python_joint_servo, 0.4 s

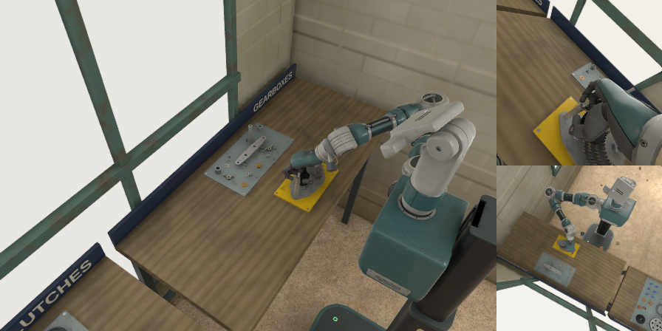R joints 65 80 -77 139 52 -53 51, 414 -165 86, 3 11 -99, 94 34 6, 16, tips 18 25 107, 18 68 108, 7 44 72, -10 40 63, -21 40 57. Torso joints 649. Base. Camera 64 644 1091, 39 -56 -73, -82 -57 0
arm.servo_j([1.138, 1.395, -1.342, 2.426, 0.913, -0.919, 0.884])
arm.gripper.move(0.016)
arm.move_thumb(0.018, 0.025, 0.107)
arm.move_index(0.018, 0.068, 0.108)
arm.move_middle(0.007, 0.044, 0.072)
arm.move_ring(-0.010, 0.040, 0.063)
arm.move_little(-0.021, 0.040, 0.057)
torso.move(0.649)
base.move(0.000, 0.000, 0.000)

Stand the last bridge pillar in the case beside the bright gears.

arm.servo_j([1.205, 1.404, -1.284, 2.439, 1.040, -0.981, 0.843])
arm.move_thumb(0.017, 0.025, 0.107)
arm.move_index(0.018, 0.069, 0.108)
arm.move_middle(0.007, 0.044, 0.074)
arm.move_ring(-0.010, 0.040, 0.066)
arm.move_little(-0.021, 0.040, 0.058)
